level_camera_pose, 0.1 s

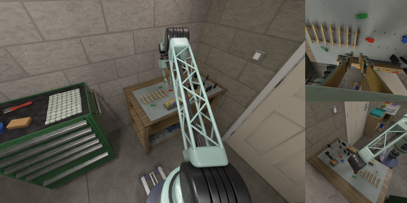R 161 700 995, 17 92 -34, 88 1 47, 26. Base. Camera 860, 0 70 72, 100 0 0
R540675499517592466588501547026 B500500500

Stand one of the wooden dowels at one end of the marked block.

R536686501520591463588500547026
